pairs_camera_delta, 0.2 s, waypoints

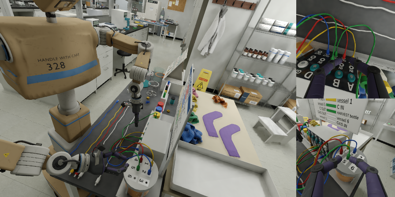R -97 261 572, 80 23 56, 40 50 -77, 17, tips 0 -17 146, 0 17 146. L -67 148 833, -2 89 45, 0 -45 89, 17, tips 0 17 146, 0 -17 146. Base. Camera 752, 16 -81 -57

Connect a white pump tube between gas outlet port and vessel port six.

R: position x=-31 y=-18 z=-10 rotation rx=-7.3 ry=-13.0 rz=+2.3 grip=+1 thumb thumb_x=+0 thumb_y=+0 thumb_z=+1 index index_x=+0 index_y=+1 index_z=+0 | L: position x=-8 y=-44 z=+38 rotation rx=+2.7 ry=-12.7 rz=-5.9 grip=+1 thumb thumb_x=+0 thumb_y=+0 thumb_z=+1 index index_x=+0 index_y=-1 index_z=+0 | base forward=+0 left=+0 turn_left=+0.0
